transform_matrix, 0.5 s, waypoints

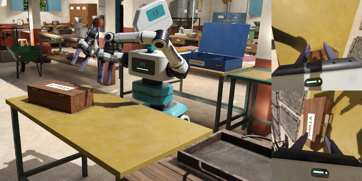R 439 -322 1018, 63 12 -77, -76 -14 -64, 80. L 468 -13 976, 25 5 -97, 95 18 26, 60. Base. Camera 1539 1243 1379, -70 -66 -27, -69 73 2
right matrix: 0.185 -0.757 0.627 0.439 -0.983 -0.142 0.120 -0.322 -0.002 -0.638 -0.770 1.018; gripper: 0.080
left matrix: -0.185 0.949 0.255 0.468 0.983 0.179 0.049 -0.013 0.001 0.259 -0.966 0.976; gripper: 0.060
base: 0.000 0.000 0.000

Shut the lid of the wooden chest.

done
